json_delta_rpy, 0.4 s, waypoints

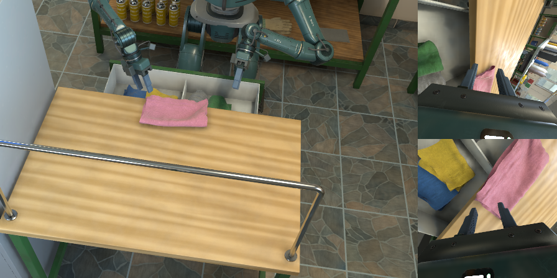R 489 -252 872, 24 34 -91, 46 78 42, 46. L 434 86 891, 75 -14 -65, 64 -10 76, 42. Base. Camera 1728 38 2210, -61 -1 -79, -11 99 7

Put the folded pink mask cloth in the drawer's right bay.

{"right": {"position": {"x": 18.2, "y": 6.1, "z": -7.6}, "rotation": {"roll": -4.8, "pitch": 4.2, "yaw": 10.9}, "grip": 0.45}, "left": {"position": {"x": 13.0, "y": 40.1, "z": 11.6}, "rotation": {"roll": 0.4, "pitch": 0.0, "yaw": 1.7}, "grip": 0.42}, "base": {"forward": -0.1, "left": 0.0, "turn_left": 0.0}}
